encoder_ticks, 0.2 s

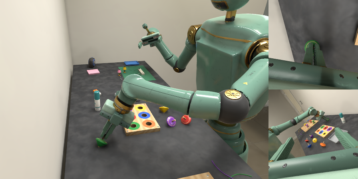R joints 7 32 49 127 -90 107 -52, 368 -314 1045, 42 91 -7, 84 -41 -35, 110. L joints 86 32 -78 80 -148 81 -81, 692 186 837, 48 -4 -87, -83 29 -47, 5. Torso joints 226. Camera 737 749 1290, -23 -87 -44, -97 25 2
2132,2414,2600,3496,1020,3261,1452,110,3029,2411,1156,2953,362,2973,1131,5,226

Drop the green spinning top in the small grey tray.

2132,2414,2600,3497,1020,3261,1452,110,3035,2412,1156,2958,363,2981,1131,0,226
